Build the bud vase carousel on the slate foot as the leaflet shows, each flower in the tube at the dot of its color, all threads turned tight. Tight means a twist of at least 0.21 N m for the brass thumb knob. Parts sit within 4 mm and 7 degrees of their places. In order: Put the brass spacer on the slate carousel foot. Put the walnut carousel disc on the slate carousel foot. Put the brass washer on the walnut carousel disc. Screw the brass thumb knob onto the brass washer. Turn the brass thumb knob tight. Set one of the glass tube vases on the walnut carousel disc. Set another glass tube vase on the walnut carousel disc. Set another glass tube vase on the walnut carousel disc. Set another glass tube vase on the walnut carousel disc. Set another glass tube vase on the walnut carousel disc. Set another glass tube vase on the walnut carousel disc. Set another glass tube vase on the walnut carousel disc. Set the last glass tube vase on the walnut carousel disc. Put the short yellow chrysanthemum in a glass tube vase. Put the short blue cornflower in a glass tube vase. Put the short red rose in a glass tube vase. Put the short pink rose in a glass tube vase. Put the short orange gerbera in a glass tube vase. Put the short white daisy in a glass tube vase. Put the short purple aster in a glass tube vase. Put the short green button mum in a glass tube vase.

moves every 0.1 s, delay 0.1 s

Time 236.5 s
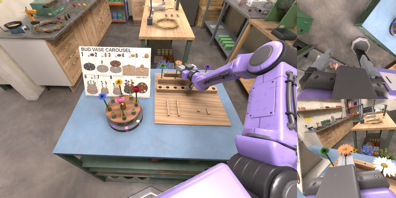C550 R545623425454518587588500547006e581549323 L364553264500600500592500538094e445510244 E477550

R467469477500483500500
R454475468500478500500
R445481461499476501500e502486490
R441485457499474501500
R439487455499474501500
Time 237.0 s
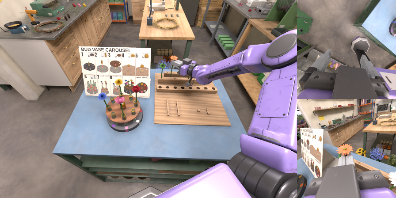C550 R532611416437518576577500564005e583541318 L364553264500600500592500538094e444510244 E477550

R439487454499473500500
R439487454499473500500
R439487453499473500500
R440487453499474500500e481490502
R440488452499474500500e479491502
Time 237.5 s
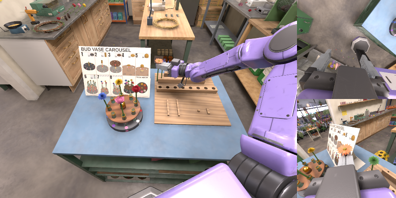C550 R509605399415518549550501586005e578536317 L364553264500600500592500538094e444510244 E477550

R441488452499473500500e476493503
R441488453499473500500e473494504
R443488453498474500500e471495504
R445489455498475500500e470497505
R455496462499479500500
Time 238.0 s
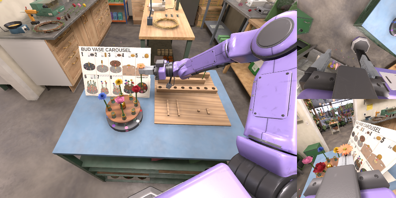C550 R486601381403519517518502598005e569533318 L364553264500600500592500538094e444510244 E477550

R467502472499484500500
R481505483500490500500
R491504492500494500500
hold
hold
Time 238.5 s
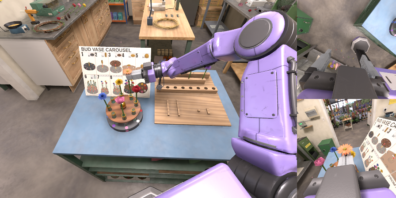C550 R473600370402519496497504600005e562534320 L364553264500600500592500538094e445510244 E477550

R500501499
hold
hold
hold
R502507501499500501500
R503515501498500502500
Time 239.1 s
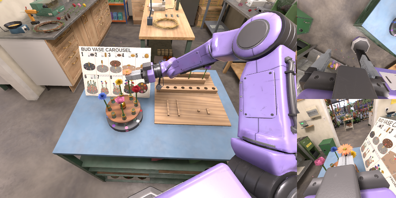C550 R473601370402519495495503600005e561534320 L364553264500600500592500538094e444510244 E477550

R503523503496500503500
R504528504495501504500
R503531504496501504500
R502533502
R500534499500500501500
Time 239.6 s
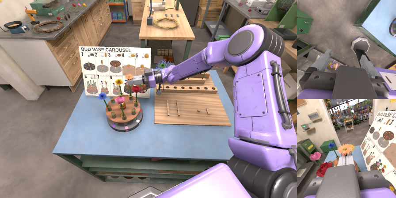C550 R474610371401515494496508600005e561541325 L364553264500600500592500538094e444510244 E477550

R499536497502500499500
R498533496503500498500e497519508
R498529497503500497500e497516507
R498524498503500497500
R498521499502500497500
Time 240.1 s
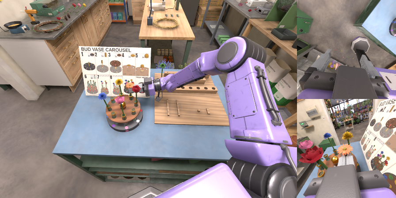C550 R474623370401516495496506600005e560550329 L364553264500600500592500538094e445510244 E477550

R499515499
R499508499501500499500
hold
R500501500
hold
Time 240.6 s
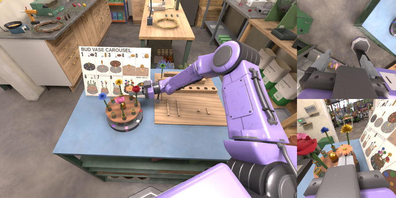C550 R473628370402518495496504600005e558553330 L364553264500600500592500538094e445510244 E477550

hold
R500500500500500500513
hold
hold
hold
R503500500
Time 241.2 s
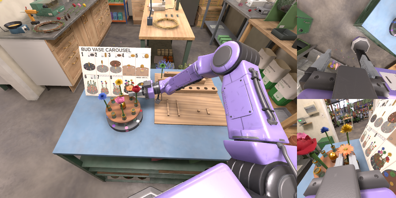C550 R473628370402518495496504600018e558553330 L364553264500600500592500538094e445510244 E477550

R517499500
R535498502500501500500
R553496503500506500500
R566495505500511500500e548487486
R573495507501517500500e556486480
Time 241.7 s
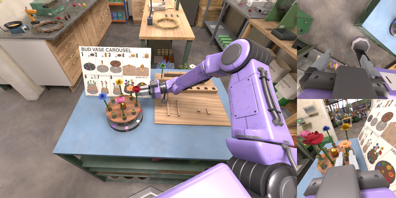C550 R484627371402518498499504600018e564551329 L364553264500600500592500538094e445510244 E477550

R576495509501521500500e558487476
R576495512501524500500e555489473
R576496516500525500500e550491472
R576497521500526500500e544494472
R576497525501526500500e538496473
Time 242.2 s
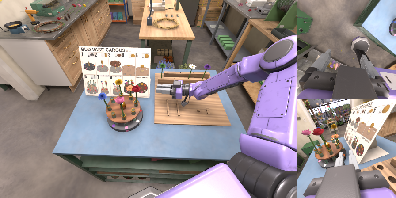C550 R513625376405518527528503596018e585546320 L364553264500600500592500538094e444510244 E477550

R575497530501526500500e531497477
R574496535501526500500e524497480
R572496540501527500500e518500485
R571496544501527500500e513502490
R569496548501527500500e510505494
